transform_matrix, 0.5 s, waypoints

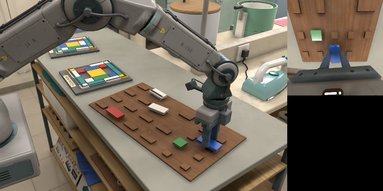R 627 -268 41, 0 -1 -100, 95 30 0, 31. Base. Camera 158 -732 561, 41 76 -51, 88 -48 0
matrix: -0.297 0.955 -0.001 0.627 0.955 0.297 -0.005 -0.268 -0.005 -0.002 -1.000 0.041; gripper: 0.031
base: 0.000 0.000 0.000

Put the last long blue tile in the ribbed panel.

matrix: -0.234 0.972 -0.004 0.583 0.972 0.234 0.000 -0.110 0.001 -0.004 -1.000 0.071; gripper: 0.021
